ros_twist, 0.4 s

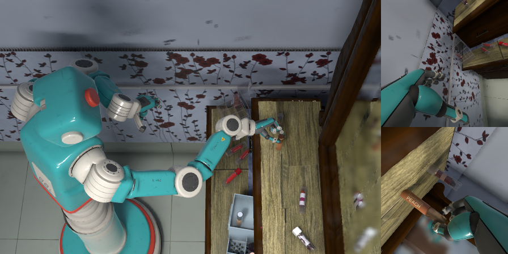R 516 -329 833, 19 -89 -42, 98 21 0, 6, tips 10 19 82, 10 41 83, 4 29 43, -6 26 38, -14 26 34. L 300 -14 836, 0 0 -100, -100 0 0, 63, tips 10 8 81, 14 -69 82, 3 -70 83, -8 -70 80, -19 -69 68. Camera -99 -689 2423, 26 32 -91, 72 -69 -4

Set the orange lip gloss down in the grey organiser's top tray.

right_twist: {linear: {x: -0.001, y: 0.001, z: 0.024}, angular: {x: 0.00, y: 0.00, z: 0.00}}
right_gripper: {position: 0.000}
right_thumb: {thumb_x: 0.000, thumb_y: 0.000, thumb_z: 0.000}
right_index: {index_x: 0.000, index_y: 0.000, index_z: 0.000}
right_middle: {middle_x: 0.000, middle_y: 0.003, middle_z: -0.002}
right_ring: {ring_x: -0.002, ring_y: 0.002, ring_z: 0.000}
right_little: {little_x: 0.000, little_y: 0.003, little_z: 0.000}
left_twist: {linear: {x: 0.000, y: 0.000, z: 0.000}, angular: {x: 0.00, y: 0.00, z: 0.00}}
left_gripper: {position: 0.063}
left_thumb: {thumb_x: 0.000, thumb_y: 0.000, thumb_z: 0.000}
left_index: {index_x: 0.000, index_y: 0.000, index_z: 0.000}
left_middle: {middle_x: 0.000, middle_y: 0.000, middle_z: 0.000}
left_ring: {ring_x: 0.000, ring_y: 0.000, ring_z: 0.000}
left_little: {little_x: 0.000, little_y: 0.000, little_z: 0.000}
